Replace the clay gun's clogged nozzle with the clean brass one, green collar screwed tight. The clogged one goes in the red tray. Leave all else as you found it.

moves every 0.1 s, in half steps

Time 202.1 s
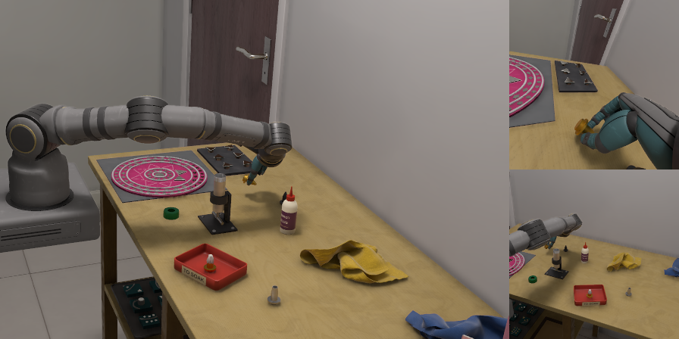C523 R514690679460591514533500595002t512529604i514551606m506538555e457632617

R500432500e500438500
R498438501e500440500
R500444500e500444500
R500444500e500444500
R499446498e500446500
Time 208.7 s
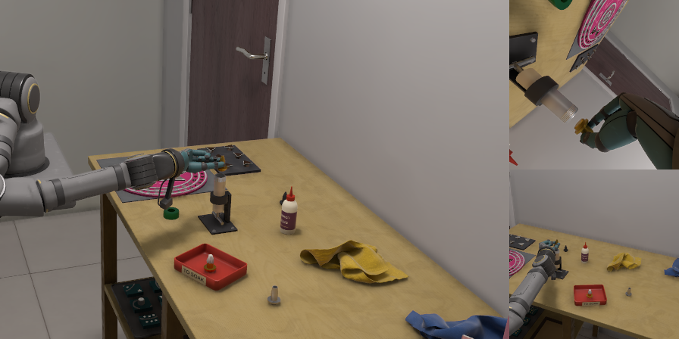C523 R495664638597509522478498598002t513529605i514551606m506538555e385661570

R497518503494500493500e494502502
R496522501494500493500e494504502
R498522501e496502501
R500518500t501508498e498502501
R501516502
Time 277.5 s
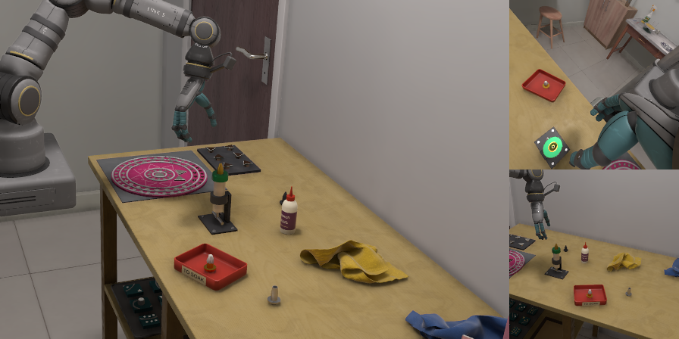C523 R483645638539592503426533441060t513503604i520576605m505576606e407578661

hold
R501500498
hold
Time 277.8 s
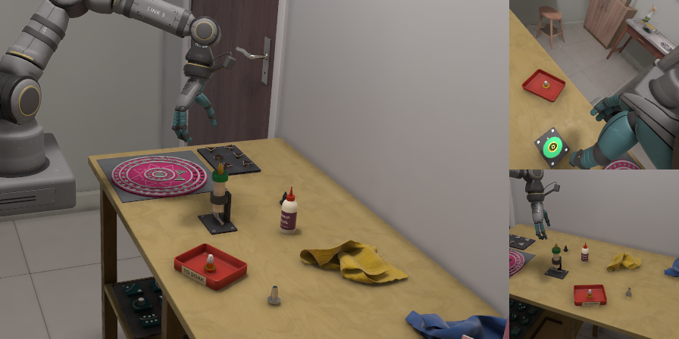C523 R483645638539592503426533441060t513503604i520576605m505576606e407578661

hold
hold
hold
hold
hold
hold
hold
hold
hold
hold
hold
hold
hold
hold
hold
hold
hold
hold
hold
hold
hold
hold
hold
hold
hold
hold
hold
hold
hold
hold
hold
hold
hold
hold
R499500498
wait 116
done
